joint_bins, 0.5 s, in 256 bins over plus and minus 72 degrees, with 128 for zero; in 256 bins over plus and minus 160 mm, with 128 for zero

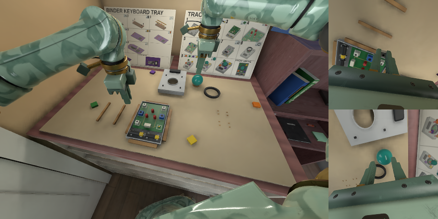R joints 129 44 -108 84 142 -110 9, 593 -287 104, 0 0 -100, 89 -45 0, 38. L joints 106 15 -78 92 135 -127 16, 523 31 70, 1 1 -100, 96 -28 0, 12. Torso joints 188. Base. Head -16 51. Camera 210 -21 363, 60 -17 -78, -27 -96 0

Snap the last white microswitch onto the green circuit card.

128 128 128 128 128 128 128 89 131 112 123 146 128 137 142 0 128 128 128 128 128 128
